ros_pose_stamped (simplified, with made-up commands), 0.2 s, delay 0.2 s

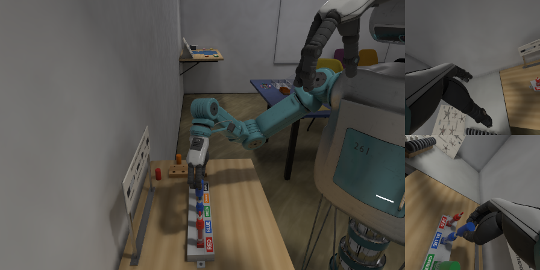R 513 -289 1010, 0 1 -100, 78 62 0, 17, tips 15 30 124, 24 63 125, 6 62 125. L 472 28 1383, 0 0 -100, -100 0 0, 96, tips 15 12 123, 21 -106 124, 4 -106 125. Base. Camera 834 252 1465, -48 -77 -43, -85 53 -1
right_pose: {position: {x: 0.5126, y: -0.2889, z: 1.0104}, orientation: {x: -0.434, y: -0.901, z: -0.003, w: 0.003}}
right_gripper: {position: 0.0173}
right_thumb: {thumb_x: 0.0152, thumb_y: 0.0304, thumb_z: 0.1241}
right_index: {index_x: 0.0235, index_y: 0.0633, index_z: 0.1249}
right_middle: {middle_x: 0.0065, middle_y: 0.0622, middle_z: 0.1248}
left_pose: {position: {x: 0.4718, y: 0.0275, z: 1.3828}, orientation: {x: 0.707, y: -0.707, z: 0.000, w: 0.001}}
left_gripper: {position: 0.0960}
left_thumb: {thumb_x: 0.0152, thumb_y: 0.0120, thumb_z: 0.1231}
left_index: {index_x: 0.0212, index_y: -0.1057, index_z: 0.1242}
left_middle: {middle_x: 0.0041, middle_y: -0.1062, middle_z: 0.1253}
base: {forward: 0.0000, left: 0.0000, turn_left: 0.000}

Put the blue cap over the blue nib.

right_pose: {position: {x: 0.5115, y: -0.2902, z: 0.9934}, orientation: {x: -0.433, y: -0.901, z: -0.005, w: 0.007}}
right_gripper: {position: 0.0028}
right_thumb: {thumb_x: 0.0162, thumb_y: 0.0415, thumb_z: 0.1211}
right_index: {index_x: 0.0225, index_y: 0.0574, index_z: 0.1231}
right_middle: {middle_x: 0.0063, middle_y: 0.0574, middle_z: 0.1231}
base: {forward: -0.0002, left: -0.0001, turn_left: 0.000}
